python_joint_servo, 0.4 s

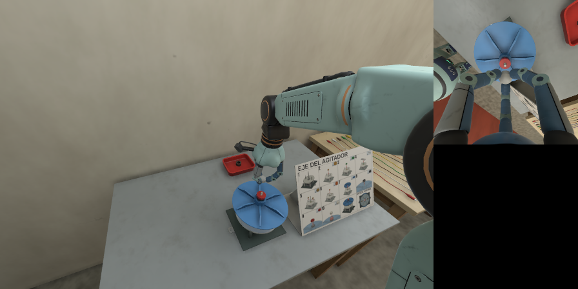R joints 0 5 104 0 62 50, 423 0 282, 1 0 -100, 64 -77 1, 18, tips 0 -17 146, 14 8 146, -15 9 146. Torso joints 278. Base. Camera 58 199 721, 79 -9 -61, -12 -99 0
arm.servo_j([-0.002, 0.096, 1.820, -0.003, 1.083, 0.881])
arm.gripper.move(0.018)
arm.move_thumb(0.000, -0.017, 0.146)
arm.move_index(0.014, 0.008, 0.146)
arm.move_middle(-0.015, 0.009, 0.146)
torso.move(0.278)
base.move(0.000, 0.000, 0.000)

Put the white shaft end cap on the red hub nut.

arm.servo_j([0.020, 0.114, 1.882, 0.001, 1.001, 0.823])
arm.gripper.move(0.003)
arm.move_thumb(0.000, -0.004, 0.140)
arm.move_index(-0.003, -0.001, 0.136)
arm.move_middle(0.001, -0.001, 0.136)
